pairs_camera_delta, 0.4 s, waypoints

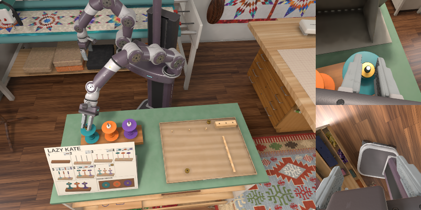R -506 -371 1491, -3 59 81, 13 -80 59, 94. L -392 119 1126, -22 96 16, -96 -24 13, 24. Base. Camera 2021, 2 -59 -80

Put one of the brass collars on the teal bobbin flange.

R: position x=+0 y=+0 z=+0 rotation rx=+0.0 ry=-0.1 rz=+0.0 | L: position x=+0 y=+0 z=+0 rotation rx=+0.1 ry=+0.0 rz=+0.0 grip=+16 | base forward=+0 left=+0 turn_left=+0.0
